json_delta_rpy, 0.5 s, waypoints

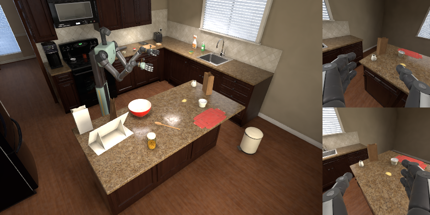R 717 -222 1345, 96 17 -22, 18 -98 1, 113, tips 0 -66 145, 23 65 147, 0 65 147, -23 65 147. L 717 218 1351, 96 -17 -21, -17 -98 1, 92, tips 0 56 145, 23 -54 147, 0 -54 147, -23 -54 147. Base. Camera 1115 -2363 2303, -11 80 -59, 99 13 0

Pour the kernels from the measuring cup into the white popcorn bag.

{"right": {"position": {"x": 0.4, "y": 1.3, "z": 0.0}, "grip": 0.90, "thumb": {"thumb_x": 0.0, "thumb_y": -1.0, "thumb_z": -0.2}, "index": {"index_x": 0.0, "index_y": -0.1, "index_z": -0.4}, "middle": {"middle_x": 0.0, "middle_y": -0.1, "middle_z": -0.4}, "ring": {"ring_x": 0.0, "ring_y": -0.1, "ring_z": -0.4}}, "left": {"position": {"x": 0.3, "y": 1.3, "z": -0.2}, "rotation": {"roll": -0.1, "pitch": 0.0, "yaw": 0.0}, "thumb": {"thumb_x": 0.0, "thumb_y": 0.6, "thumb_z": 0.5}, "index": {"index_x": 0.0, "index_y": -0.2, "index_z": -0.1}, "middle": {"middle_x": 0.0, "middle_y": -0.2, "middle_z": -0.1}, "ring": {"ring_x": 0.0, "ring_y": -0.2, "ring_z": 0.0}}, "base": {"forward": 34.7, "left": 24.6, "turn_left": 5.9}}
